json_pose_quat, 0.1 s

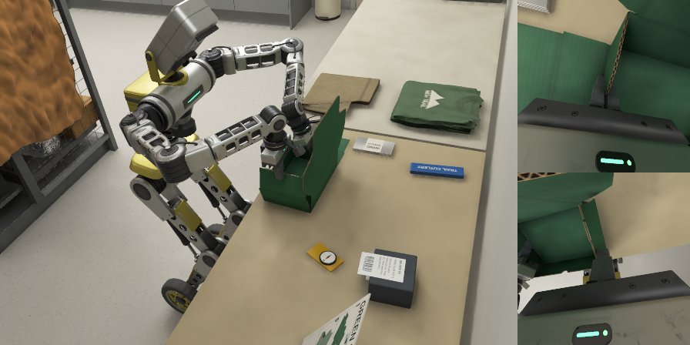R 481 -132 958, 0 5 -100, 1 -100 -5, 0. L 494 143 818, 44 1 -90, 3 -100 1, 2. Base. Camera 1006 -1095 1889, -41 65 -64, 89 45 -10
{"right": {"position": [0.481, -0.132, 0.958], "rotation": [0.025, -1.000, -0.005, 0.001], "gripper": 0.000}, "left": {"position": [0.494, 0.143, 0.818], "rotation": [0.000, 0.974, 0.015, 0.224], "gripper": 0.002}, "base": [0.000, 0.000, 0.000]}

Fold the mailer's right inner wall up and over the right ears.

{"right": {"position": [0.482, -0.180, 0.953], "rotation": [0.097, -0.995, -0.005, 0.002]}, "left": {"position": [0.493, 0.144, 0.808], "rotation": [-0.003, 0.974, 0.020, 0.226], "gripper": 0.000}}
